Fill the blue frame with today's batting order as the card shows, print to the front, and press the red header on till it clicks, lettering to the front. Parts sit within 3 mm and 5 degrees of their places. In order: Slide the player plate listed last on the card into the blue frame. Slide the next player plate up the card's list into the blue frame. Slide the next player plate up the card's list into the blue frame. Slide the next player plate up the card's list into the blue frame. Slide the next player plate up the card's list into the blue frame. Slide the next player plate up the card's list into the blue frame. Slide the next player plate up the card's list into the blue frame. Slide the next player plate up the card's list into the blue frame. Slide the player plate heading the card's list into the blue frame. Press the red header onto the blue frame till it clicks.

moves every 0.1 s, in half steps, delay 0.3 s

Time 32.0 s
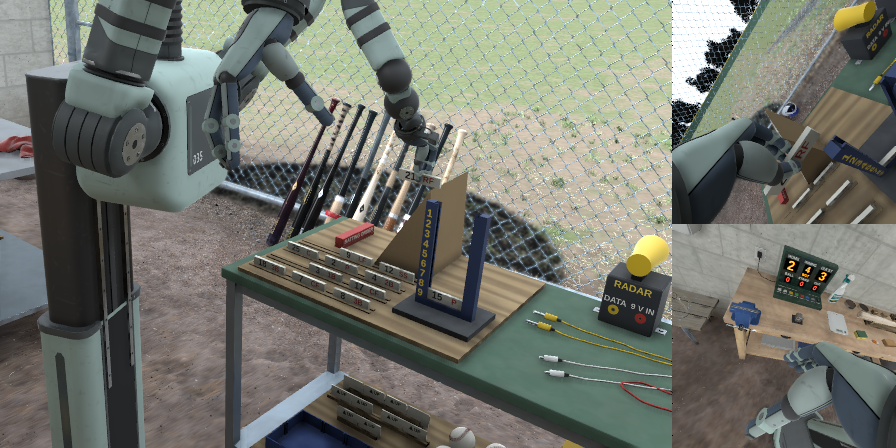C521 R492538409545588483416534457081t513490603i518589604m503590605r489590602e448490490 L559609611499600504437502422004t513470605i518453605m503454606r490456603e504506596

L538504473
L515500489t499489496m500505497
L499498498
hold
hold
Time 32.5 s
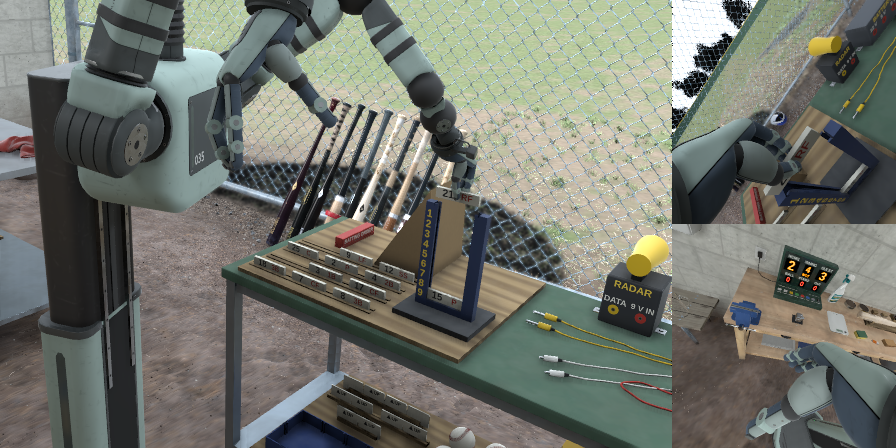C521 R493539409545588483416534457081t513490603i518589604m503590605r489590602e448490490 L577612597500600500433500426004t513470605i518453605m503454606r490456603e512514587

hold
hold
L499498503
L499498503
hold
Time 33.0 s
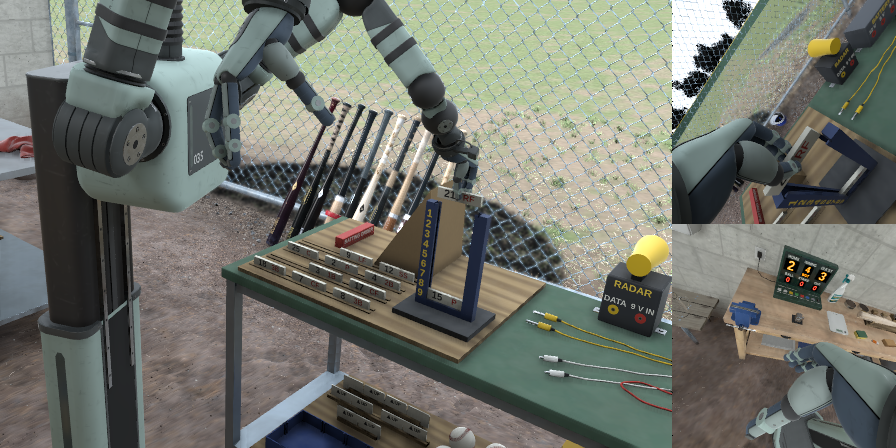C521 R492539409545588483416534457081t513490603i518589604m503590605r489590602e448490490 L577612597501600500433501426003t513470604i518453605m503455605r490456602e513514586

hold
hold
L498506501501504506500
L500512500504510513500t498490496m501505497r499500500
L500516500503508512500
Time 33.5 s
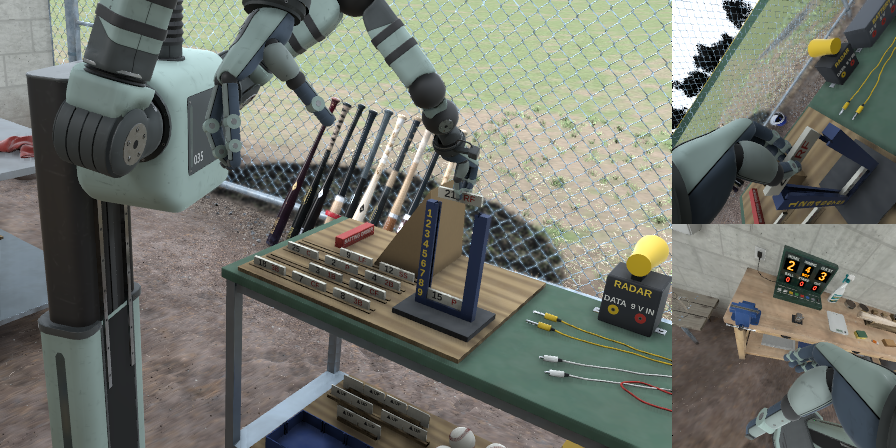C521 R492539409545588483416534457081t513490603i518589604m503590605r489590602e448490490 L577612597501600500433501426003t513470604i518453605m503455605r490456602e513514587

L498514501
L496516500
L496514500
L497512499
L500510500499500498500i499506498r501503499
